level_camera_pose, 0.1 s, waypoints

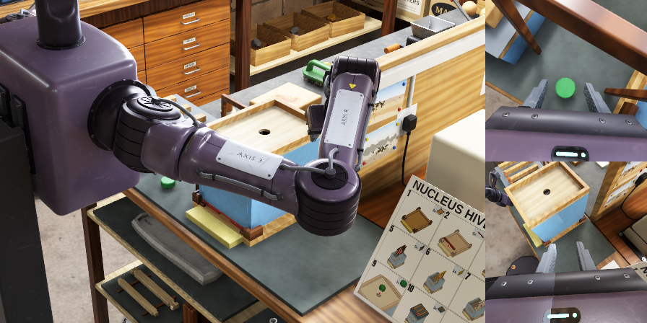R 184 778 1348, -12 76 63, 98 0 19, 35. L -182 1092 1673, 18 88 43, 92 0 -40, 65. Base. Camera 1148, 1 53 85, 100 -2 0
R546695587488576563598500519035 L454773668518588543592500460065 B500500500

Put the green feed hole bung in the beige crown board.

R546695587488576564598500518035 L454777668520588543591500458065
